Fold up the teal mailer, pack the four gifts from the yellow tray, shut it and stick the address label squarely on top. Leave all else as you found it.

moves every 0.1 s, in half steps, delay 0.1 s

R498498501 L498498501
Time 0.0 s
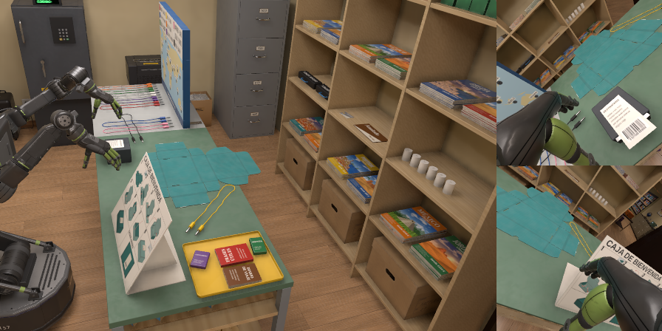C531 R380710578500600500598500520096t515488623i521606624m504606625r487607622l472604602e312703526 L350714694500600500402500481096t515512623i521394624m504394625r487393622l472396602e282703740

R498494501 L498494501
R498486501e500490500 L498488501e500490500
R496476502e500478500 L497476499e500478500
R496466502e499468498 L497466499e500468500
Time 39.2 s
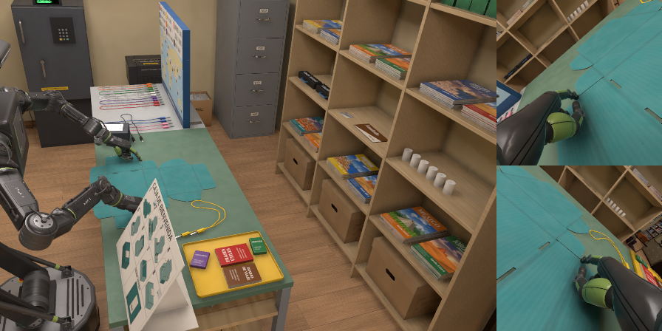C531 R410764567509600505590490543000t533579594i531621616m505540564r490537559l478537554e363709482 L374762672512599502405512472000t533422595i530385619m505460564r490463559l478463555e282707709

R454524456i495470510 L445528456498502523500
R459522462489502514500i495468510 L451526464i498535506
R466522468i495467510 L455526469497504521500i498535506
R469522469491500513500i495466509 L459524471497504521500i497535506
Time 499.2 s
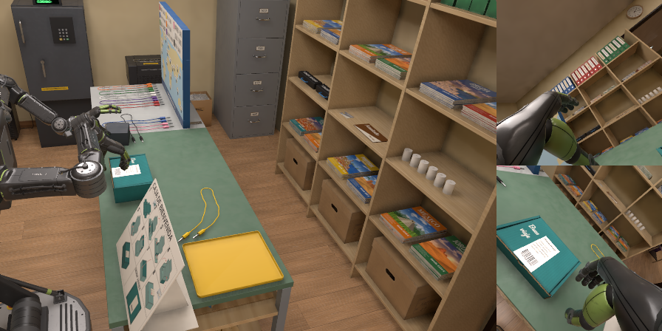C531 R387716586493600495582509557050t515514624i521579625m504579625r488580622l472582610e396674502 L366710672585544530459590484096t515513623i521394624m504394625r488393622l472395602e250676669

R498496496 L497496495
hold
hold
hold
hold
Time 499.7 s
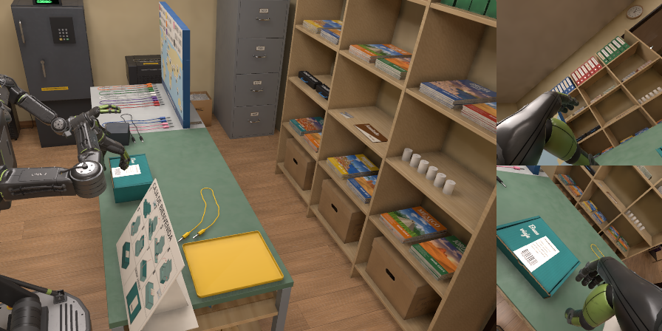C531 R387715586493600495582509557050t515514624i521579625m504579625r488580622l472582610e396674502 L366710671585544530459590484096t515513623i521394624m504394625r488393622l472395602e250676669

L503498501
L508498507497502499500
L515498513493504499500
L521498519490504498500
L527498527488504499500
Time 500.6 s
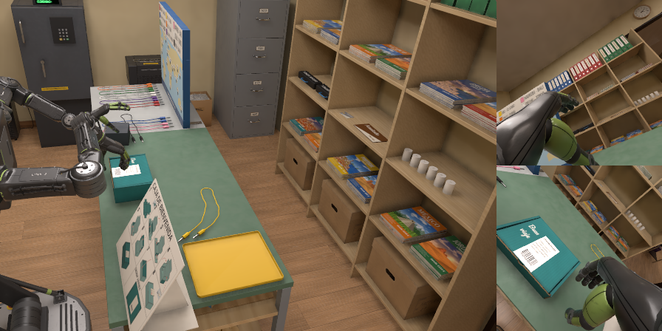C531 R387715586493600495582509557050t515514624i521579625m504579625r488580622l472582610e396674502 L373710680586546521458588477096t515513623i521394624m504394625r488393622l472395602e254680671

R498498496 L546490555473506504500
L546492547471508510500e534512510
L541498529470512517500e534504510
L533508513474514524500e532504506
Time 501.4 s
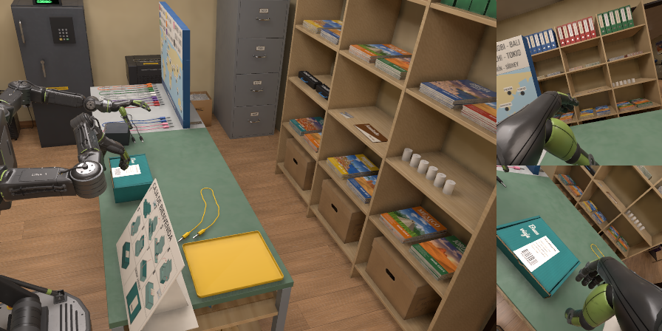C531 R387715586493600495582509557050t515514624i521579625m504579625r488580622l472582610e396674501 L390714695571570486433558454096t515513623i521394624m504394625r488393622l472395602e267684674

L491524527482488545500e533494504
L484518535482482545500
L475514539484474544500
L467506546486466543500
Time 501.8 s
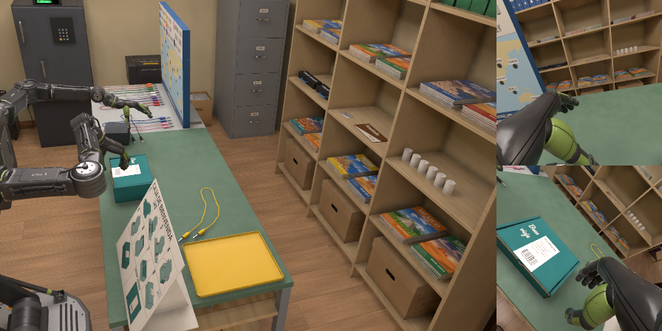C531 R387715586493600495582509557050t515514624i521579625m504579625r488580622l472582610e396674502 L388721700546586478423527442096t515513623i521394624m504394625r488393622l472395602e274683674

L460500549487460542500
L455492549490458538500
L453484544493454535500
L449478541494452532500
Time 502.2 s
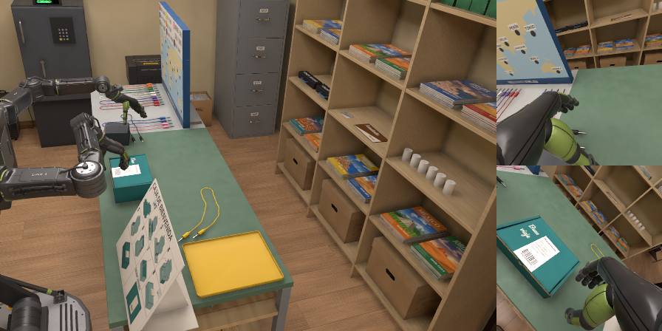C531 R387715586493600495582509557050t515514624i521579625m504579625r488580622l472582610e396674502 L380722709527594478436500423096t515513623i521394624m504394625r488393622l472395602e280680675

L447476538495452530500
L448474530496452527500
L451472522498454523500
L455472518501458520500
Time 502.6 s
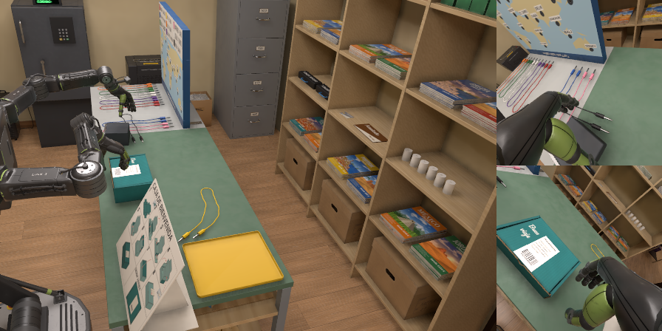C531 R387715586493600495582509557050t515514624i521579625m504579625r488580622l472582610e396674502 L369718719513597480469484406096t515513623i521394624m504394625r488393622l472395602e285677674

L458472514502462517500
L464474509500468513500
L469478504501472511500
L476482501502478508500
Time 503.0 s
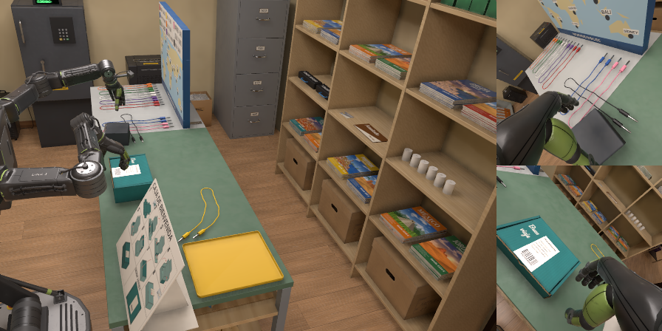C531 R387715586493600495582509557050t515514624i521579625m504579625r488580622l472582610e396674502 L358712723505598482505482402096t515513623i521394624m504394625r488393622l472395602e288674674

L483486502501486506500
L491490500499492503500
hold
hold
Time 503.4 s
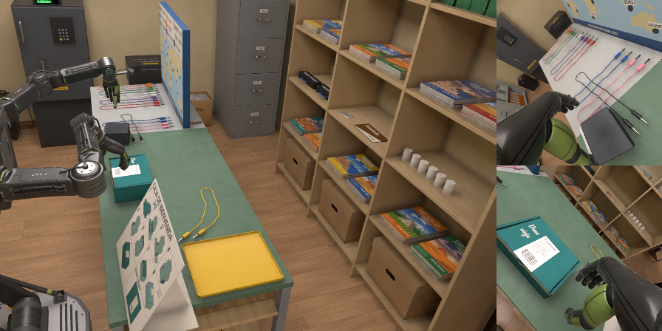C531 R387715586493600495582509557050t515514624i521579625m504579625r488580622l472582610e396674502 L354710724503598483518482403096t515513623i521394624m504394625r488393622l472395602e289673674

hold
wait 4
L501542506493500499500
L505586515486500498500
L506602517483500497500
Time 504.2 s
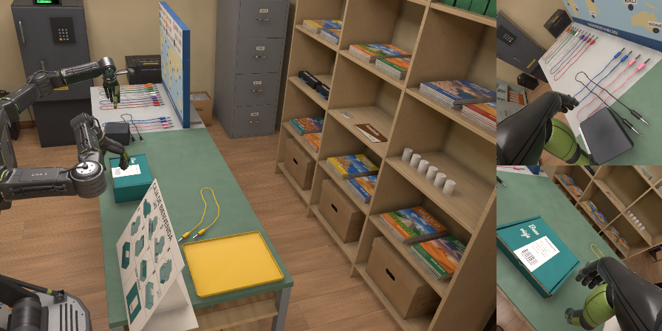C531 R387715586493600495582508557050t515514624i521579625m504579625r488580622l472582610e396674502 L355713725504598481518480404096t515513623i521394624m504394625r488393622l472395602e290674674

L506594513487500497500
L502582504492498497500
L500568496
L498550487
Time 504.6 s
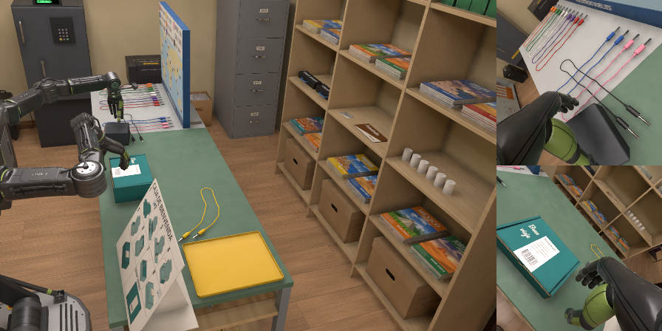C531 R387716586493600495582509557050t515514624i521579625m504579625r488580622l472582610e396674502 L357734728505595470518470406096t515513623i521394624m504394625r488393622l472395602e295681673

L498534483500500500500
L500514478
L504502473
L506498468500498500500
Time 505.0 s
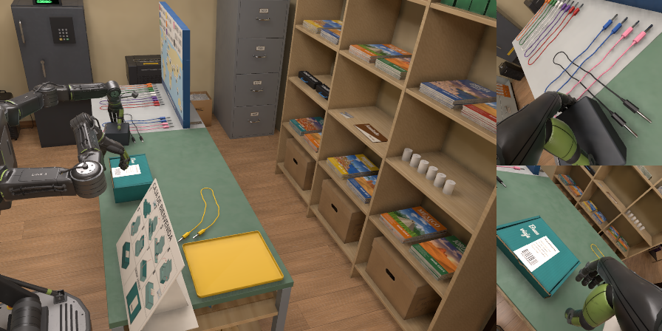C531 R387715586493600495582509557050t515514624i521579625m504579625r488580622l472582610e396674501 L357743725505595470518469406096t515513623i521393623m504393625r488393622l472395602e293685673

L507496461i499504502
L507496452497498499500i499507503m499506501r499504501
L509498446497498499500i499511504m499508502r499506502l500502501e492492502
L511498445497498499500i499514505m499509502r499507502e498498501
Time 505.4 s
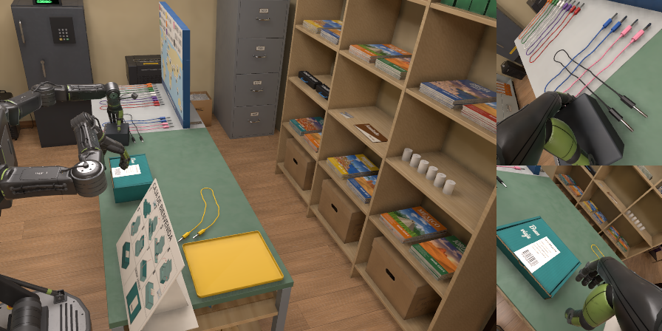C531 R387716587493600494582509557050t515514624i521579625m504579625r488580622l472582610e396674501 L357743721506596471520471406096t515513623i522385620m504388624r488389620l472394601e290685674

L513498445497496499500i499515505m500510502r500508502l500503502e500502500
L514498444i499514505m500511502r500508502l500501501
L514496444496498502500i499513504m500511502r500508502l500502501
L516498443496498500500i499514504m500511502r500508502l500503502
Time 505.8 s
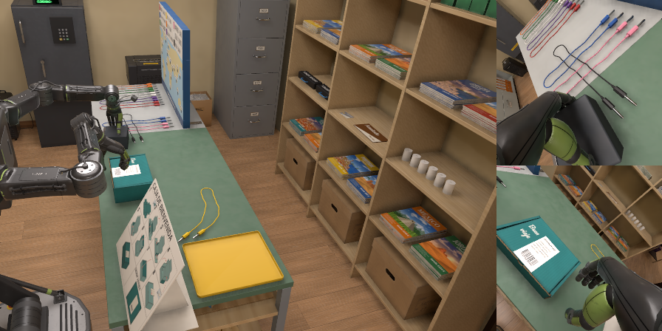C531 R387716586493600495582509557050t515514624i521579625m504579625r488580622l472582610e396674501 L359743714507596472522471407096t515513623i521391622m504390624r487390621l472394601e288684674

L516498443497496499500m500511502r500508502l500503502
L516498443r500508502
L519498439496498500500i499513503m500511502
L520498437496498500500i499514504r500509502l500504502
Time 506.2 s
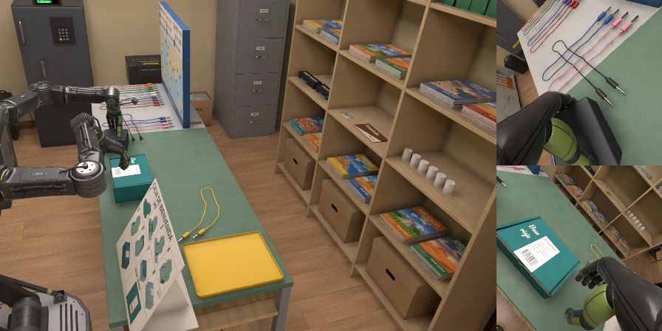C531 R387715586493600494582509557050t515514624i521579625m504579625r488580622l472582610e396674501 L361743706507596472524471407096t515512623i521394624m504392625r488391621l472395602e288684674

L522498433496496500500i499515504
L520498437
L522498436497498499500i500512502m500510501r500508503l500505503
L520498437497496499500
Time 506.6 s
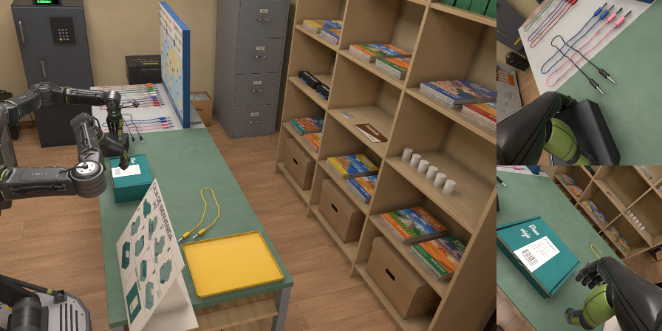C531 R387715586493600495582509557050t515514624i521579625m504579625r488580622l472582610e396674501 L364743696508596472526471408096t515512623i521398625m504395626r488393621l472396602e290685673

L519498439i500509502m500507501
R498498496 L518498437496496500500l499504502
L516498438m499506501r499507502e521496496
L513498451l498504502e514494497
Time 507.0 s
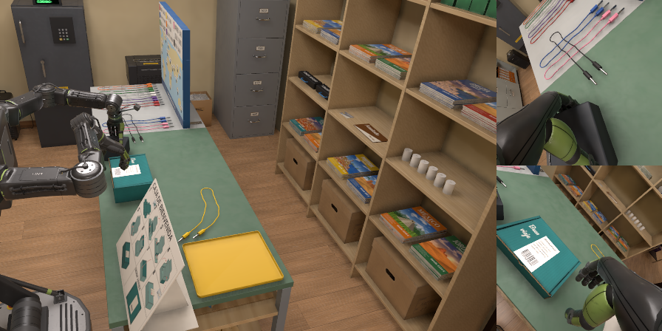C531 R387715586493600494582509557050t515514624i521579625m504579625r488580622l472582610e396674501 L367743689508596473527472408096t515512623i521400626m504396626r488393622l473395602e293685673

Lm499504500r499507501e510504497
Li500506501
Li500505501m500503500l498502501
Lm500501500r499505501
